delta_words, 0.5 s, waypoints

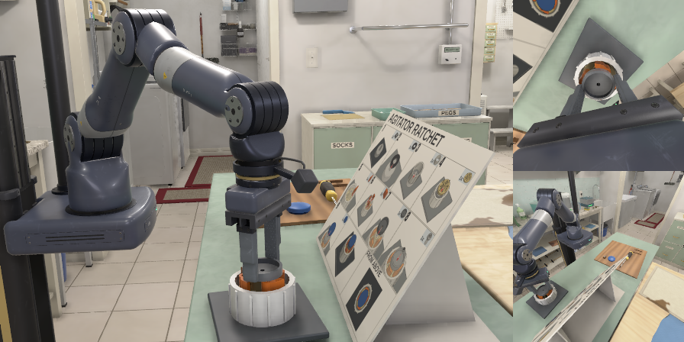R -1 303 694, 1 100 0, -48 0 -88, 56. Base. Camera 1269, -1 23 97, 100 3 0

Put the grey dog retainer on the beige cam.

R right 1 tipaway 0 open 14 B500500500
